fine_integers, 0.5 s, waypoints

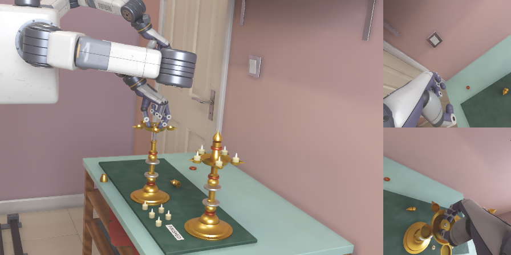R 438 -75 1072, 1 -1 -100, 93 -36 2, 22, tips 15 29 124, 23 65 125, 6 66 125, -10 43 56, -22 42 51. L 540 200 1233, 0 0 -100, -100 0 0, 24, tips 16 -20 107, 16 -74 107, 6 -43 74, -10 -40 66, -22 -40 59. Base. Camera -83 -1474 1440, 41 88 -24, 91 -40 8
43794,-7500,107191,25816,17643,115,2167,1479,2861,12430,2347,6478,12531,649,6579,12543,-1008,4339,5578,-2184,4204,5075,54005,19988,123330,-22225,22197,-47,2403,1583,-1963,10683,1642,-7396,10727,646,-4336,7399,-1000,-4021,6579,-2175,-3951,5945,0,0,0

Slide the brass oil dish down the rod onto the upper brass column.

43773,-7490,103393,25827,17643,99,683,1654,4500,11933,2213,5666,12305,611,5654,12202,-1033,4279,5600,-2142,4192,5099,53978,19997,123349,-22224,22196,-53,2448,1586,-1956,10684,1618,-7380,10718,647,-4337,7410,-1005,-4069,6530,-2169,-3958,5922,0,-1,-1
